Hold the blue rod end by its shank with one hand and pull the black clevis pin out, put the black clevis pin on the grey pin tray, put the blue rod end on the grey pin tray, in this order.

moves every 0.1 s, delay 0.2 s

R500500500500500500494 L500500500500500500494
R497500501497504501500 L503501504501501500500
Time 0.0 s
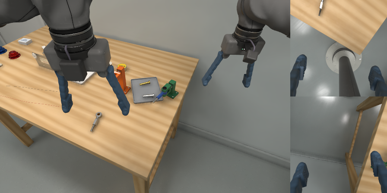C546 R568596360500600500400500506124e622546298 L470576314500600500600500494124e390524294

R493499501493510502485 L507504509504503500484
R488499503488518504500 L512507516506505499500
R483499503483525506475 L516510521508507499470
R480498504481529507500 L520512526510509498500
R478498504479531509491 L524515532513511498487
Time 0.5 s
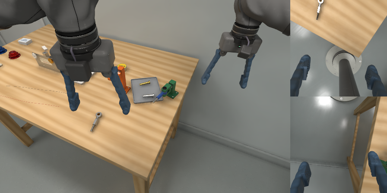C546 R565596360497600492402498518103e620544301 L473577317500600504600500491099e392524295

R478498505480532510500 L526518535514513497500
R477500505480532512490 L528521537515513496486
R477500506481532513500 L529523537515513496500
R476501507483532515491 L529524537515513496487e511525508
R477502507484532516500 L529526536515513495500
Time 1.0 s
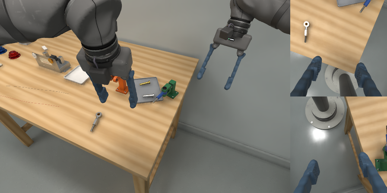C546 R557596362476593471418497557080e612541307 L482583330505598520597500476068e397527298

R477503508486533518490 L528527536514513494490
R477504508487533519500 L527528535514513494500e506526504
R477505509489533521491e522528481 L527529534513512494493e506521503
R477506509491532522500e525534475 L527531533513512494500e505516503
R477507510493532522492e527541469 L526532532512511493500e505516502
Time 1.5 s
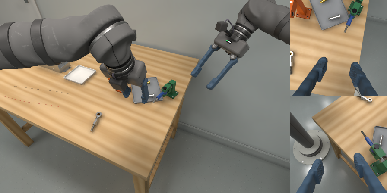C546 R548597365443577470451498587057e613546306 L493594344516592535591500459042e401537301

R478507510495532523500 L526533531512511493500e505521502
R478508511497533523494 L525533530511511493497e505520501
R479509511499533524500e529537457 L523531528511511493500e505521501
R479510511501533524500e524541454 L520528525510509494500
R480511511504533524500e519546453 L517524521508508494500
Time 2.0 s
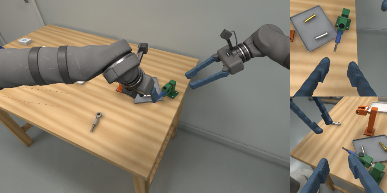C546 R538600369416554495493498600039e622560296 L503606357530584546584500446036e404544303

R481512511506533523497e512551452 L514521518506506495500
R481512511508533523500e504554454 L510515513505505496500
R482513511509533522500e493562454
R484513510509531520500e482567455
R487512508509529518500e473568458
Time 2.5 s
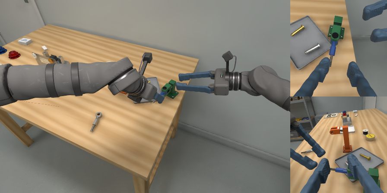C546 R530604373410525536536498593036e629577279 L509615364539577550578500438036e406552303

R492509506507522514500 L500501500
hold
R499502502502507504500
hold
L500500500
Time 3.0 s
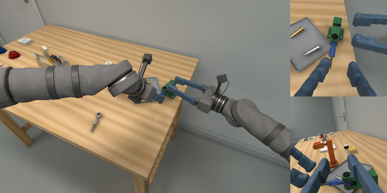C546 R526608376422504563563500578036e621599265 L510615364540576550578500437036e406553302

hold
R500500499500500500496
R496502503 L501503504
R490506510500500500491 L502509509500500500496e506500502
R483510518500499500500 L503516515e511503504
R478514524500499500486 L503522522500499500494
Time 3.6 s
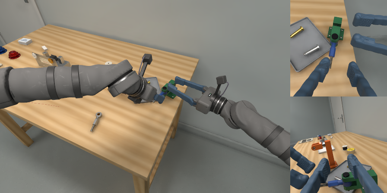C546 R525608376423503564564500577036e620600264 L510616365540576550578500437036e406553302

R476516526500498500500 L504525523e517508505
R476517526 L505525522500499500494e519504505
R480519521 L506521518e518502505
R486519514 L506518514
R493518508 L505512510
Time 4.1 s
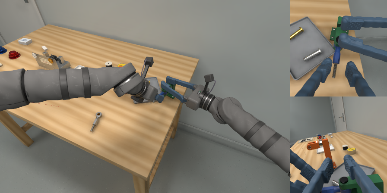C546 R518613385422502563563500578022e610605272 L511624372540577550578500438028e412555304

R497515504 L503508505
R499511501
R500506500500500500500
hold
R500501500 L501500500500500500472
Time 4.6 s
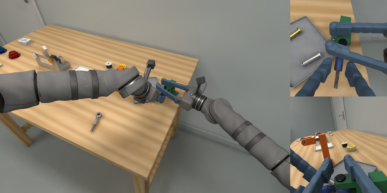C546 R514620388422503562562500578022e603609274 L513628376540577550579500438028e416557305

hold
hold
hold
hold
hold
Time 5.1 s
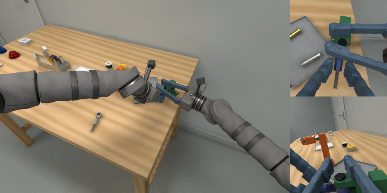C546 R514620388422502562562500578022e602609273 L513629376540577551579500438015e416557305

hold
hold
R500501500500500500478
hold
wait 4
R500500499
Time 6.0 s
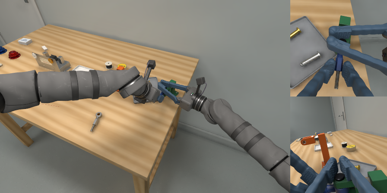C546 R514620389422502563563500578003e602610273 L513629376540577550579500438015e416557305

R500496499
R500490499
R499482499
R499474499
R500468499
R500464499
R500464499
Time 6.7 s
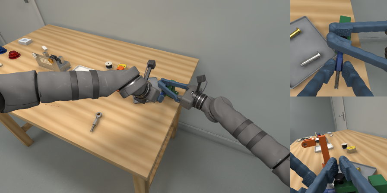C546 R514617389422503563563500578003e604607275 L513629376540577550579500438015e416557305

R500471499
R500481500
R500490500
hold
hold
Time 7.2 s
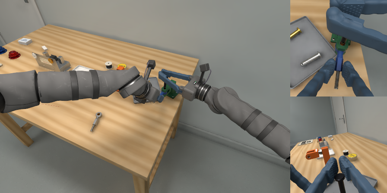C546 R514605388422503563563500578003e612599278 L513629376540577550579500438015e416557305

L499500499
L495500494
L490500488
L483500480
R499500501 L479498475
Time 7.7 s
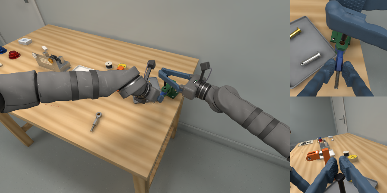C546 R514604388422502562562500578003e612598279 L513629375540577550579500438015e416557305

R495498503497505499500 L476493477500497500500
R489495505495509498500 L476487482500494500500
R487493507493514497500e520436540 L474482490499492500500
R487494508491518497500 L470478497498491501500
R490497509490520496500 L467475504498491501500
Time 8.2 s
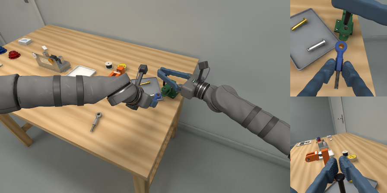C546 R512603389424504565565501576003e614595281 L505627368538576552580500440015e406555302

R490501511488523494500e488437548 L462471509498490501500
R488503512486525493500e474449547 L457468513498490501500
R484507512485526492500e461462545 L454466515498489501500
R482512511485527492500e451479541 L452465515497489501500
R481518510485527493500e442492537 L452465515497488501500
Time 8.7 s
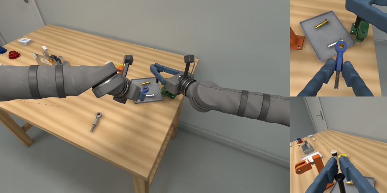C546 R506601393444516581583507556003e613571299 L492617369531578554587500451015e398548299

R479523510485528493500 L451464515497488501500
R479528510485528494500 L451465515498488501500
R478534509485527494500e423514522 L451465516498488501500
R478538508486527495500e420524513 L454467515498489502500
R478541507486527495500e417533504 L459469514498490502500
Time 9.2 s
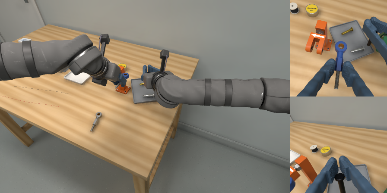C546 R500607398477536590597506522003e592566314 L473604375521580556594499465015e389538295

R481541505489522496500e429535496 L470477509
R486539502492515497500e448535490 L482487505499496500500
R493530500e470527489 L493494502
L498498501500499500500
hold
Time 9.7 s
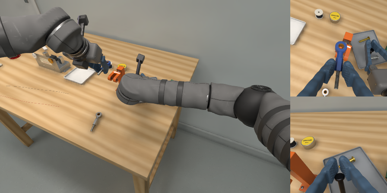C546 R492622401508551585599500490003e564576316 L458593379514582556597500476015e385531291

hold
hold
hold
R499508500e496510495
R498515501500501500500e493519490
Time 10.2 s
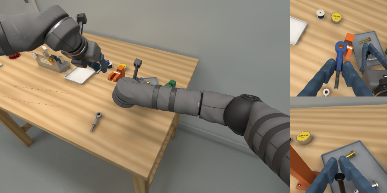C546 R492626401511553584599500487003e561581314 L458593380513582556597500477015e385530291

R499520504e489525486
R500520507e488526485
R501519511e488524485
R502518513e487522485
R501518512e487521485
